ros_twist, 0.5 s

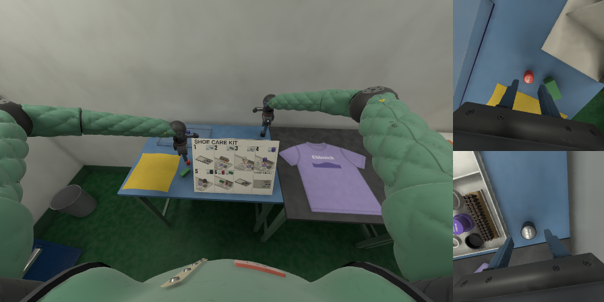R 976 -268 72, 0 0 -100, 100 -5 0, 63. L 714 241 76, -1 0 -100, -98 -21 1, 40. Base. Head 0 48. Camera 147 1 772, 66 0 -75, 0 -100 0

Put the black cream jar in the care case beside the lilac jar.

right_twist: {linear: {x: -0.001, y: -0.001, z: 0.003}, angular: {x: 0.00, y: 0.00, z: 0.00}}
right_gripper: {position: 0.063}
left_twist: {linear: {x: -0.002, y: -0.004, z: 0.000}, angular: {x: 0.00, y: 0.00, z: 0.00}}
left_gripper: {position: 0.040}
cmd_vel: {linear: {x: 0.000, y: 0.000}, angular: {z: 0.000}}
head: {pan: 0.00, tilt: 0.00}
